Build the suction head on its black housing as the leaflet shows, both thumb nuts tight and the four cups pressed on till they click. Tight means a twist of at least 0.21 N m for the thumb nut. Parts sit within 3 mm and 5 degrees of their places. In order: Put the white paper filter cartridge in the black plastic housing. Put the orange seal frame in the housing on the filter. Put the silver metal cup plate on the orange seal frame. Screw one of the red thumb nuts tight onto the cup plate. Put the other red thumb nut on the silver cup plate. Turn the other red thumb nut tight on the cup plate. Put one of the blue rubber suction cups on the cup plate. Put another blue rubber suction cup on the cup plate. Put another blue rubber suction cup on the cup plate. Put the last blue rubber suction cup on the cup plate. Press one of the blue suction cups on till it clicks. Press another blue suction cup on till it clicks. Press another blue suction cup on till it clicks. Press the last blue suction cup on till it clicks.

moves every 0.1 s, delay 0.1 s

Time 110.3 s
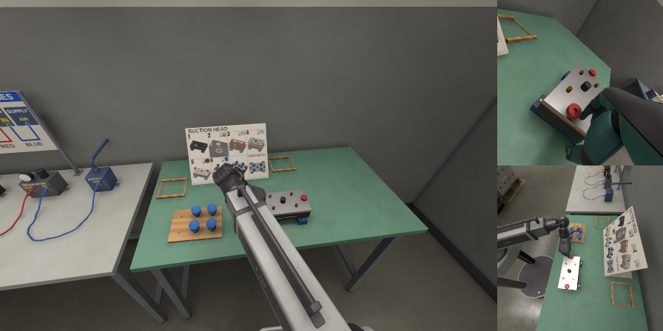C539 R507665385500600501599499514022t515521622i514580622m507537586r492532579l482532570e491617355

R493501512i501495500
R498501518i501495500
R502501523
R507501520i500505501
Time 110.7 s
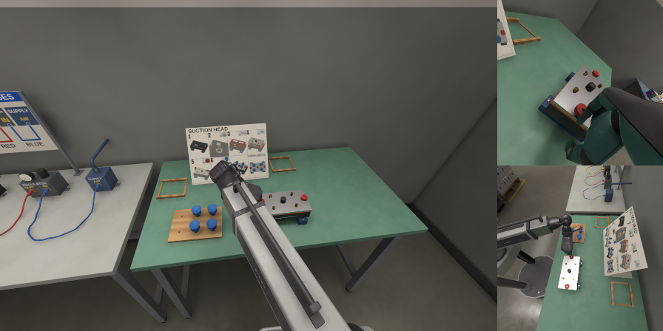C539 R504665390501600501599499514015t515521622i515566622m507537586r492532579l482532570e488617359

R511500513i500508501
R513500507i500510501
R515500502i499512501
R513500496i498512500
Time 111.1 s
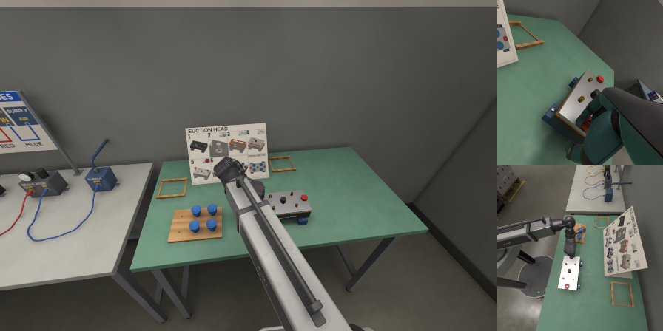C539 R506665394500600501599500514015t516521622i516567623m507537586r492532579l482532570e490617363

R510500489i498511500
R506500483
R501499481
R496500484i498497500
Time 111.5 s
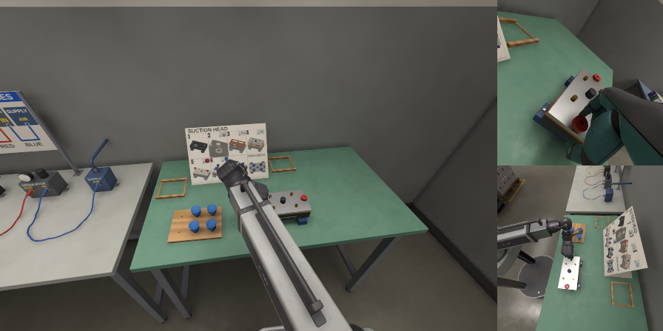C539 R510666390500600501599500515023t516521622i515583623m507537586r492532579l482532570e493618359

R492500489i499494500
R491500494i500493500
R489500500i501492500
R490501506i501494500
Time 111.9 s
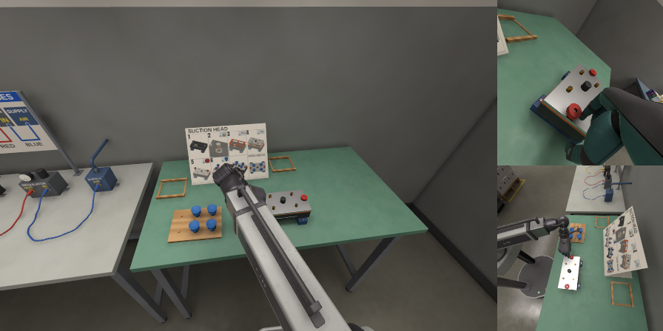C539 R506665385500600501599499514021t515521622i514578623m507537586r492532579l482532570e491618355

R493501513i501494500
R498501518i501495499
R502501522i501499500
R507501519i500505500
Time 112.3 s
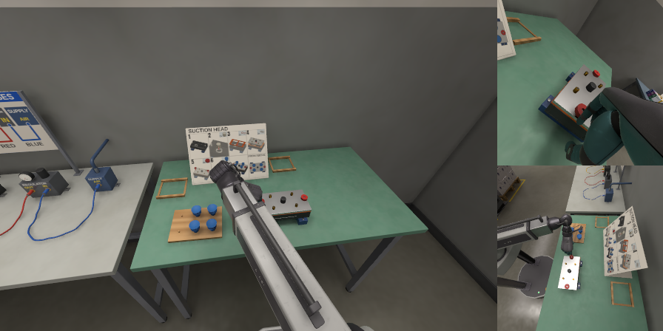C539 R504666390501600501599499514015t516521622i515566622m507537586r492532579l482532570e488618359

R511500513i500508501
R513500507i499510501
R515500502i499512501
R513500496i498513501
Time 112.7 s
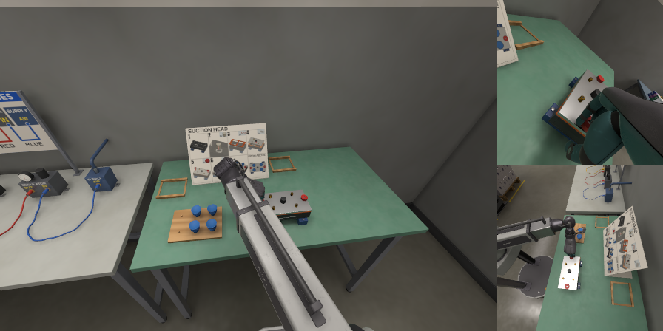C539 R507666394500600501599500514015t516521622i516567622m507537586r492532579l482532570e490618363

R510500489i498513501
R506500483i497510500
R501500481i498503500
R497500484i498497500
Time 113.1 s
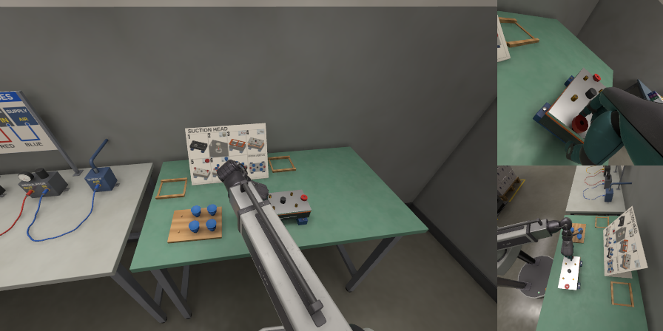C539 R510666390500600501599500515024t516521622i515583623m507537586r492532579l482532570e493618359

R493500489i499494500
R490500494i500494500
R489500500i501493500
R490500506i501495500
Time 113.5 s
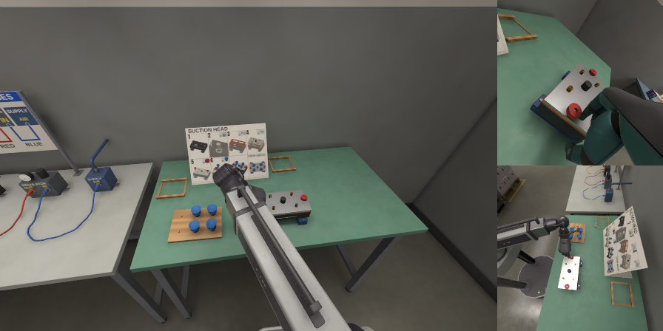C539 R507666385500600501599499514022t515521622i514579623m507537586r492532579l482532570e491618355

R493501513i501494500
R497501518i501495500
R502501522i501499500
R507501519i500504500
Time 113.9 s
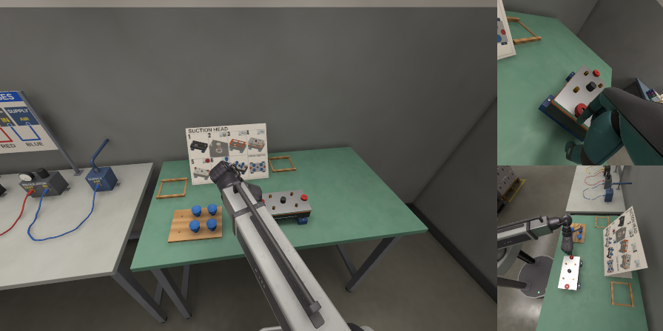C539 R503666389500600501599499514016t516521622i515568622m507537586r492532579l482532570e488618359

R511500514i500508500
R514500508i500510501
R515500502i499512501
R513500495i499512501
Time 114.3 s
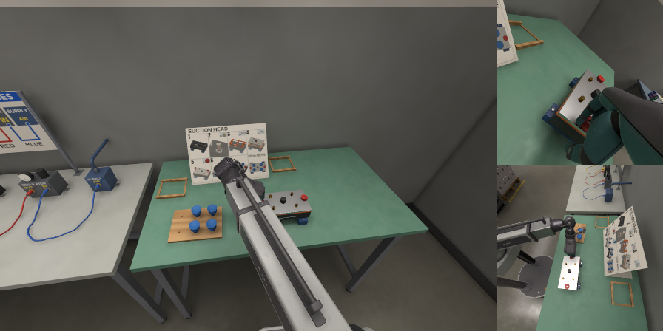C539 R507666395500600501599500514016t516521622i517568622m507537586r492532579l482532570e490618363

R510500489i498511500
R506500488i498508500
R503500493i498502500
Ri498498500
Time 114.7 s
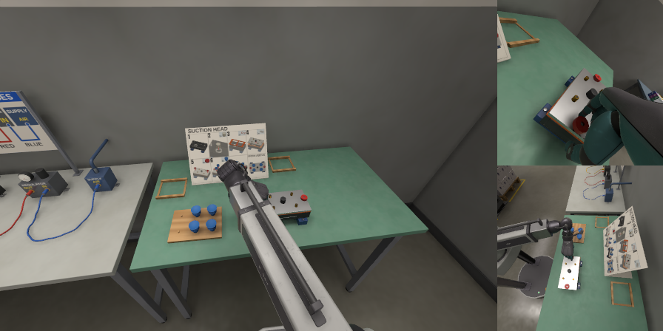C539 R510666391500600501599500515022t516521622i516581623m507537586r492532579l482532570e493618360

R501500500i498495500
Ri499494500
Ri500493500
Ri501492500
Ri501491500
Ri501490500
Ri501489500
Ri501488500
R499500503i501487500
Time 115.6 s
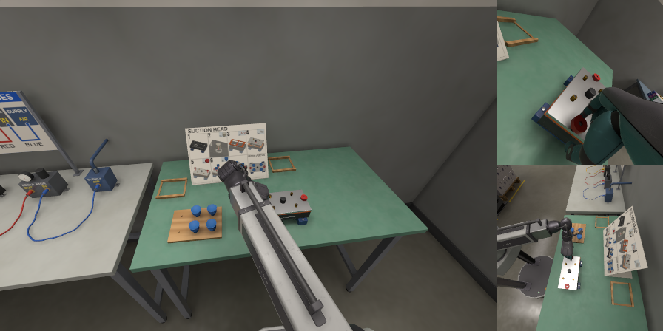C539 R510666391500600501599499514022t515521622i514579623m507537586r492532579l482532570e493618359

R498501507i502487499
R497501501i502486499
R495501483i502486499
R503500478i501485499
